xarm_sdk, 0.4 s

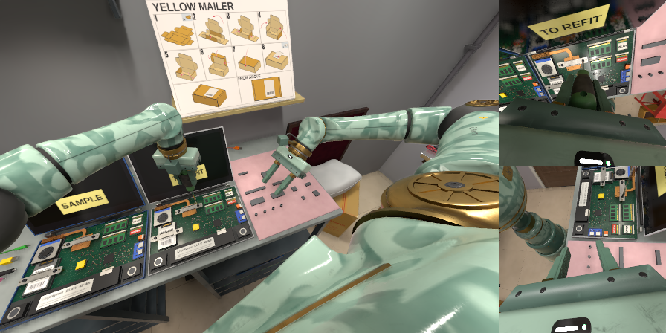R 333 -295 164, 0 71 -71, 100 -1 0, 49. L 500 -84 173, -2 1 -100, -65 -76 1, 33. Base. Head -36 46. Camera 111 -47 587, 56 -41 -72, -59 -81 0
right.set_servo_cartesian([332.6, -295.1, 164.0, -179.9, -44.9, 89.6])
right.set_gripper_position(377)
left.set_servo_cartesian([500.5, -83.5, 172.7, 179.7, 1.1, -40.9])
left.set_gripper_position(257)
base.move(0.0, 0.0, 0.0)
head.move(-35.9, 46.0)

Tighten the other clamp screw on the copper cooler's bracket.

right.set_servo_cartesian([332.9, -295.1, 163.6, -179.9, -44.9, 89.5])
left.set_servo_cartesian([500.3, -83.2, 172.2, 180.1, 0.7, -94.9])
left.set_gripper_position(181)
head.move(-35.8, 46.0)
